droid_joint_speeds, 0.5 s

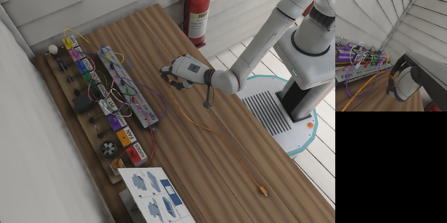R joints -17 35 110 101 -68 -17, 726 -22 112, 37 -37 -86, 55 -66 52, 0, tips 22 51 154, 26 80 157, 9 64 89, -14 61 80, -31 59 72. Torso joints 582. Base. Camera 947 606 1119, -15 -44 -89, -94 33 0

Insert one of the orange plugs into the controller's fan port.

[-0.07, 0.28, -0.56, 0.55, -0.15, 0.26, 1.00, 0.000, 0.000, 0.000, 0.000, 0.000, 0.000, 0.000, 0.000, 0.000, 0.000, 0.000, 0.000, 0.000, 0.000, 0.000, 0.000, 0.000, 0.000, 0.000]
